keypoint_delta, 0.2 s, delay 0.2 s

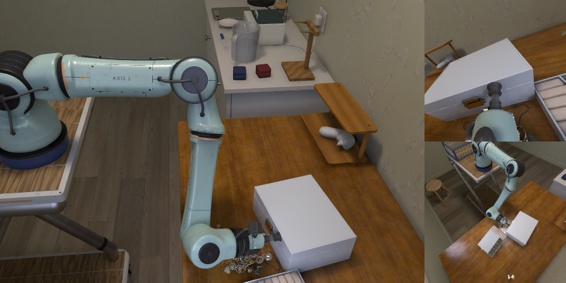R 164 770 618, 94 19 28, 25 15 -96, 0. Camera 840, 0 61 79, 100 0 0

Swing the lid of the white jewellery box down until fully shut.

R493492498489503539509515462
